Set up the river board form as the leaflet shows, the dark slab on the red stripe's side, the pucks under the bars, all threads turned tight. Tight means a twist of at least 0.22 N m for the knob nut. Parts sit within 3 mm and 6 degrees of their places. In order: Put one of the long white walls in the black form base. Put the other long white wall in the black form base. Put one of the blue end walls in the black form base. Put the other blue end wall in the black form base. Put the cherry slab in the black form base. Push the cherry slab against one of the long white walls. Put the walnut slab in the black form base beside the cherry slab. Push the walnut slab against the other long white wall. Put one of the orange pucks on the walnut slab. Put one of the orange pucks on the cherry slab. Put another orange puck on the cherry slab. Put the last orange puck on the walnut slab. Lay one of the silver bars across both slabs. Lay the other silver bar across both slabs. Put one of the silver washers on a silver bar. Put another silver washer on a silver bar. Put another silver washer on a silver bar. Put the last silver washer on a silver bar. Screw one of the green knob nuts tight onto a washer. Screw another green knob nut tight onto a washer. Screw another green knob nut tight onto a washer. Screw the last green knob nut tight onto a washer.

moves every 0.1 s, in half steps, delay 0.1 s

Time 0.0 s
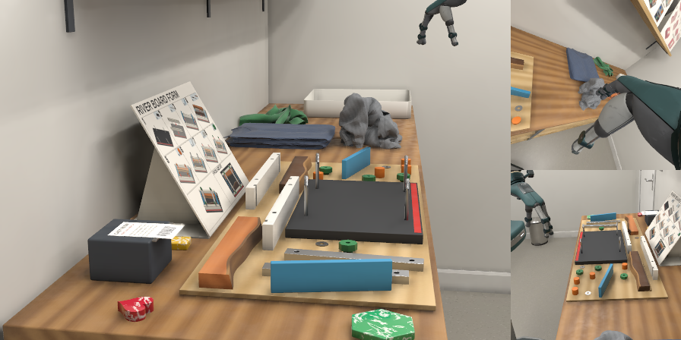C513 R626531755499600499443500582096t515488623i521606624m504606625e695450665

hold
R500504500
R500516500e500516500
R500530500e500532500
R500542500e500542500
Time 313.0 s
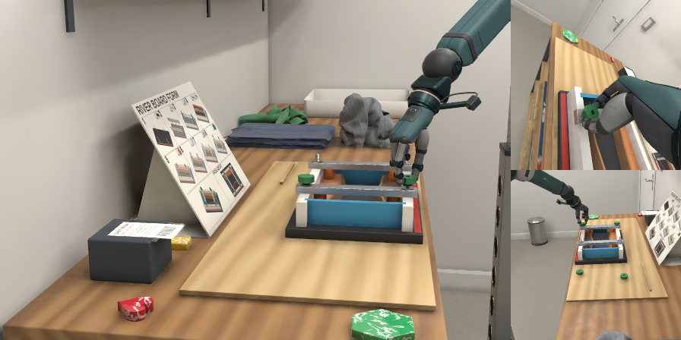C513 R574588597498600499423498436015t516525624i516567625m506545563e656497669

R506500502t501509498i501490497
R510500506t500503499i500497499
R515500510t500498500i500501500
R517500513501500498500t500495501i500501500
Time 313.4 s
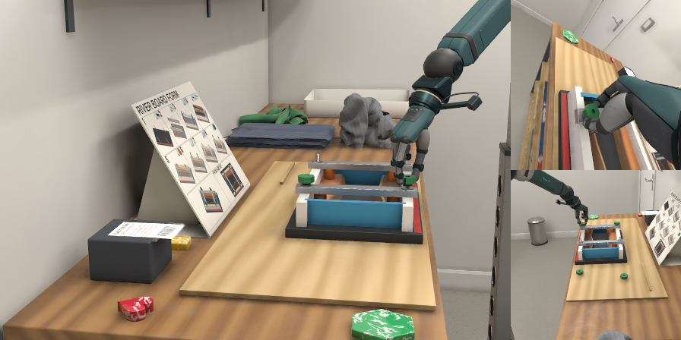C513 R575587598498600499423498436015t516527623i515571626m506545563e657496669

R517502513t500492501i501500500
R517502513t500483500i501509499m500499505
R517502513501500498500t499478500i501517499m500498507
R516502515501502498500i501516498m500499509
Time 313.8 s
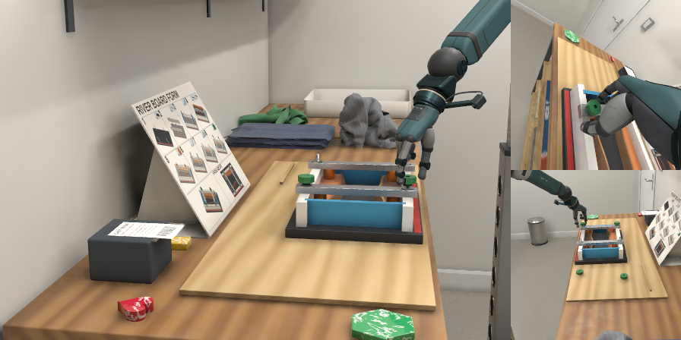C513 R578587600499600499423498436035t516515624i515586626m506544565e659495671

R507502522501504498500i501512499m500500506
R499500532501504498500t500496500i500503500m500501504
R506500534500504500500i500496501
R520500531500502500500i499493501
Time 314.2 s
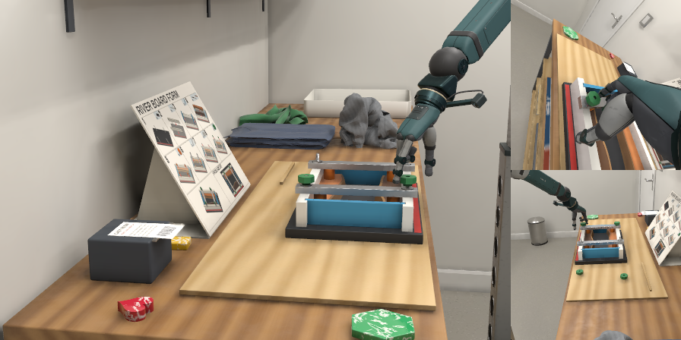C513 R579588605499600500421499439056t515501624i516600625m506543573e660493673

R531500520i500492501m500500501
R536500505501496498500i501490502
R535500488502492501500i503491502
R528502472502492501500i504494501
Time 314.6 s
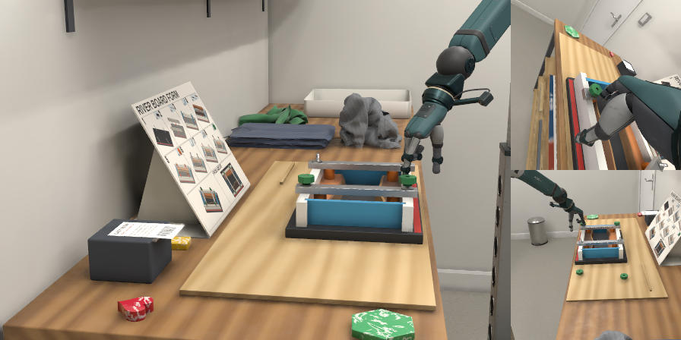C513 R585588609500600499421499438052t515500624i513592625m506544574e664489676

R512502462500492500500i503500500
R499500459i502503500
R481500465i501507500
R469500475i500511499
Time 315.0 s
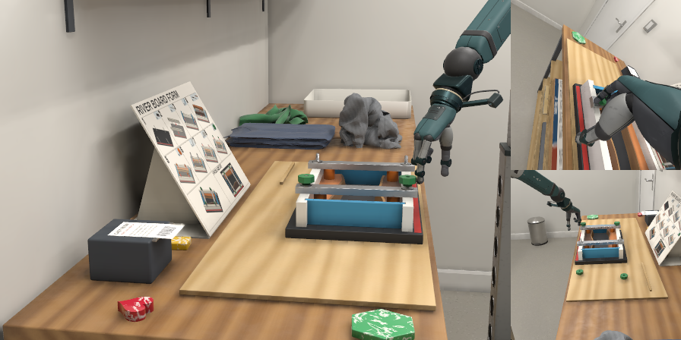C513 R587588602499600500424499435048t515500624i517582626m506544574e664490674

R462502492500502500500i499514499
R462500511500506500500i499513498
R470500527500508500500i498509498
R484498537500508500500
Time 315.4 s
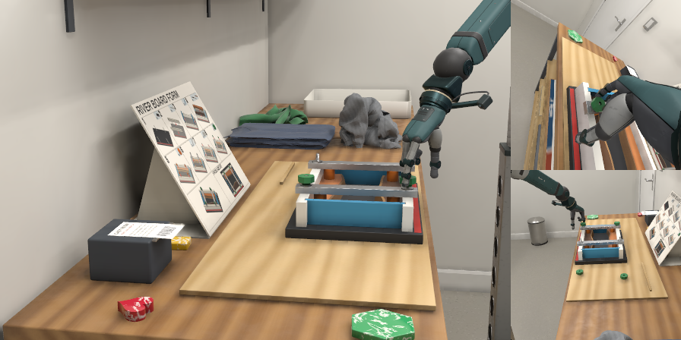C513 R580588601500600500423500436055t515500624i518598625m506544574e661493672

R504498536i497499500
R520500531500502500500i496496501
R529502520500500500500i497494501
R536502507500496500500i500491502
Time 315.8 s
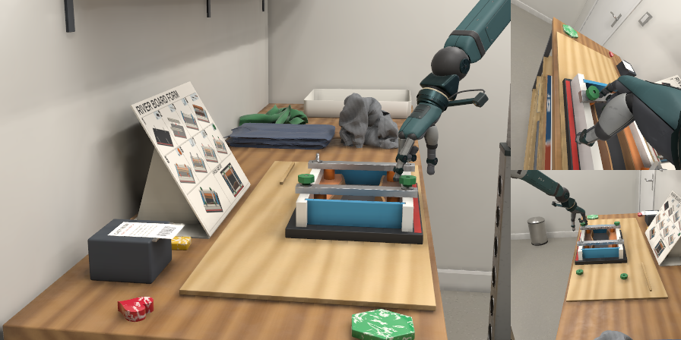C513 R581588608499600500421499439058t515500624i513602623m506544574e662491675

R535500488500494500500i502490502
R528500472500492500500i504491502
R516502459502492501500i504497501
R499502457503494499500i504502500
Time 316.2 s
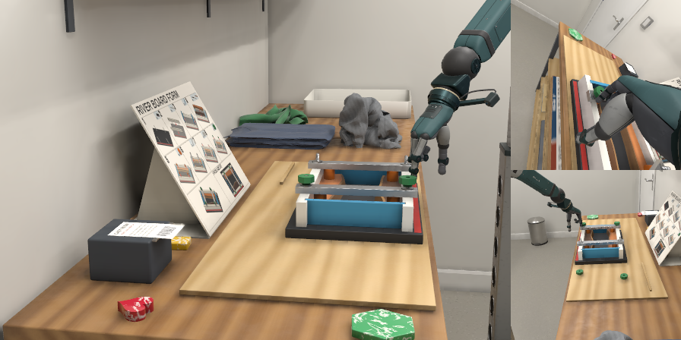C513 R587588607499600499423499436050t515500624i513587626m506544574e665489676

R482502463i503506500
R470502473500500500500i501510499
R463500490499502502500i499513499
R462498511499506502500i499513499
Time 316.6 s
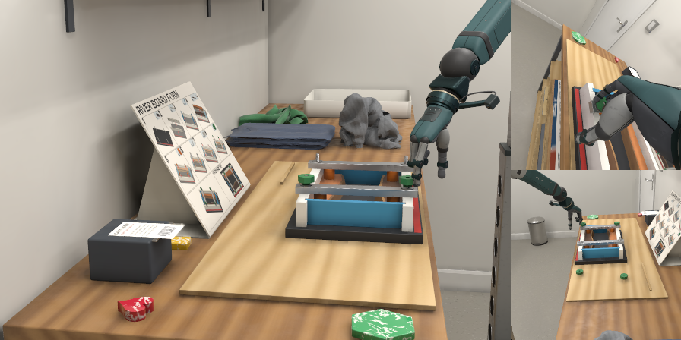C513 R584588600500600500424500435050t515500624i519587626m506544574e662492672

R470500527500508500500i497509499
R484500537500508500500i496503499
R504500536i497498500
R518500531i498496500
